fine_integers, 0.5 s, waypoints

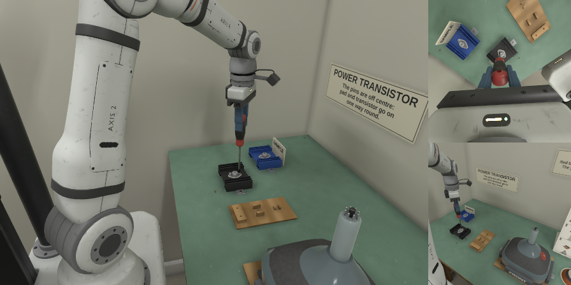R 440 297 959, 0 0 -100, -63 -78 0, 31. Camera 189 -386 1285, 21 86 -47, 97 -24 -1
44037,29667,95936,29565,-10519,57,3105

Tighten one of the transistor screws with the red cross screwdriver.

43853,29555,95901,18978,-24981,101,2165
